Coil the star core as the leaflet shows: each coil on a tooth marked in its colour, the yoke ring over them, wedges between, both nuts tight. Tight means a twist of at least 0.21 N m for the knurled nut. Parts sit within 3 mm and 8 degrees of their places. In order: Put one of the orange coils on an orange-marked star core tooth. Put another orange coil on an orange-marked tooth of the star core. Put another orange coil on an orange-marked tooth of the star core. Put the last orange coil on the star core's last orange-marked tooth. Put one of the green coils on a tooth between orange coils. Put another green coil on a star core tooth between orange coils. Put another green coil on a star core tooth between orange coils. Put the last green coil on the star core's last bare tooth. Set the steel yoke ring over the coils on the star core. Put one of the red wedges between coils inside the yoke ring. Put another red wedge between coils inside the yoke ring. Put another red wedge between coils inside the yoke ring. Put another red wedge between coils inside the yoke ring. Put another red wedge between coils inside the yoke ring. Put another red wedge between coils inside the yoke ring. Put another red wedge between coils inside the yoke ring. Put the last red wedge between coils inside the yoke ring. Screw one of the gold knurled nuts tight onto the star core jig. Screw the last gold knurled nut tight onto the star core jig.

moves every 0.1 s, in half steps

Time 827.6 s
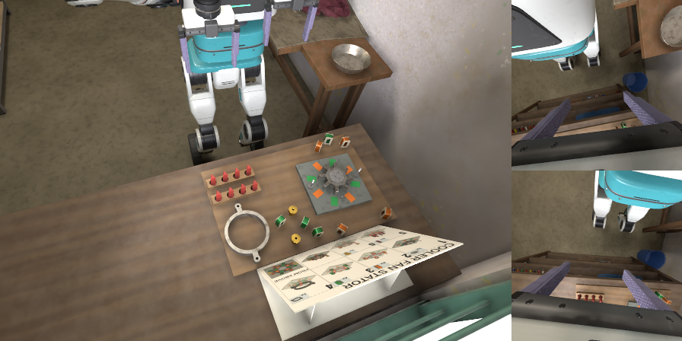C559 R481662431500600500596500527128e407608432 L539662469500600499596500527128e609609494

hold
B504500499
B514500496
B528500492
B541500488
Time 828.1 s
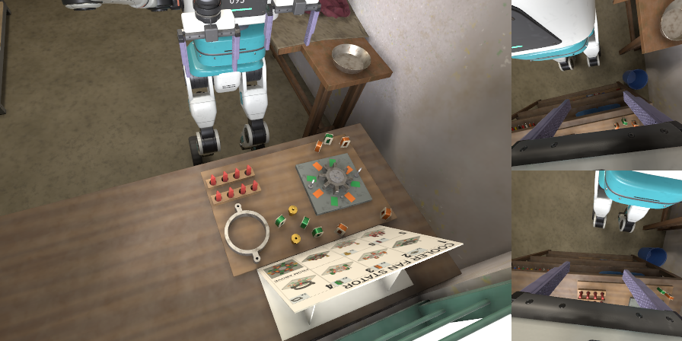C559 R482662426500600499596500526128e407608427 L540662463500600499597500526128e610609487

B551499485
B558499484
B560499483
B559499483
B554499484
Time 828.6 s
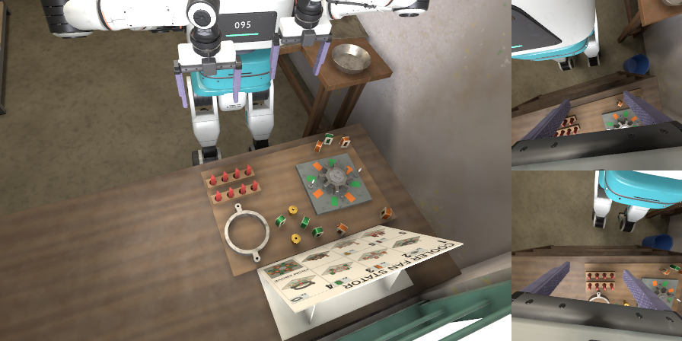C559 R483662393500600500598500520128e409608402 L544662426500600499598500519128e615609449

B546499486
B535500490
B522500494
B509500497
hold
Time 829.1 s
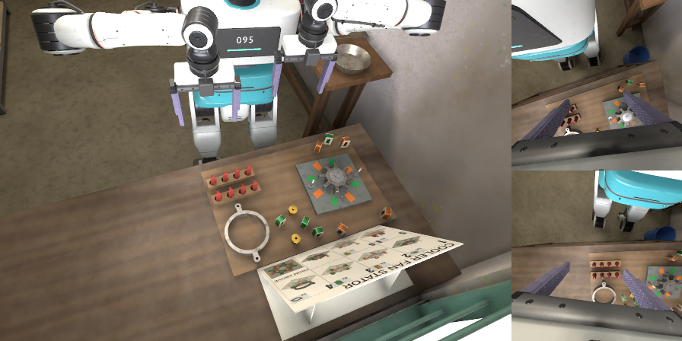C559 R483662380500600500599500517128e409608388 L545663410500600500599500516128e617609428

hold
hold
hold
hold
hold
R481506496500502500500 L516514502500500500460
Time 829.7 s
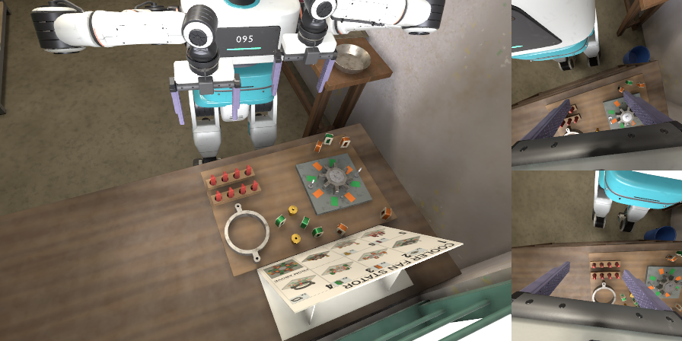C559 R483662381500600500599500517128e409608389 L545662411500600499599500516128e617609429

R455514490500504500500 L538532502500500500460
R429522486500506500500 L559552503500500500460
R407528483500506500500 L575568504
R395532479500508500500e415546548 L587576505501502498460
R390534479502508501500e419544555 L591578506501502498460
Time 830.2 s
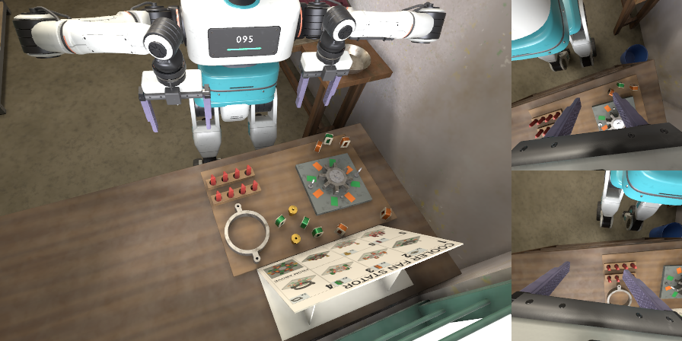C559 R462669376501600500599499511128e391617397 L562677412499600500599501516067e630624441

R389534477500508503500e427548558 L593580507501502498469
R389536477499508502500e436548563 L593580507
R389536477499508502500 L591580506
R390532479499510502500 L590578505
R401530481500508503500 L583572505498502499500
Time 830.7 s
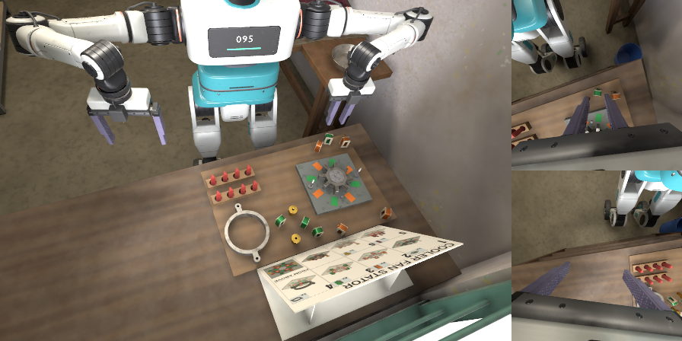C559 R432678370501600500600499503128e373631414 L587700414499600501599501515036e638640468

R414526483500506503500 L574562503
R440518487 L553544501
R464510492499504502500 L532526500500500497500
R483504496 L513510499
hold
